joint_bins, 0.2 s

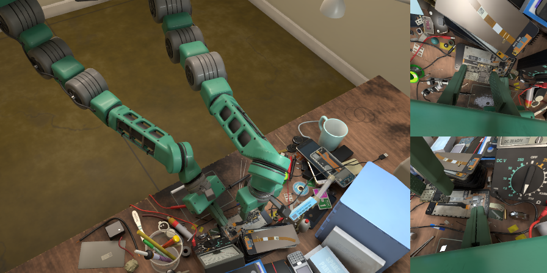R joints -38 50 17 26 163 48 -7, 681 285 12, 66 45 -61, 57 -82 0, 0. L joints 10 68 18 15 135 127 -38, 675 358 56, -2 -1 -100, 29 -96 0, 48. Torso joints 162. Base. Camera 1097 78 992, -60 18 -78, 22 97 5

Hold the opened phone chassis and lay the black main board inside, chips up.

128 128 128 128 128 128 128 1 128 128 127 128 128 127 128 99 128 128 128 128
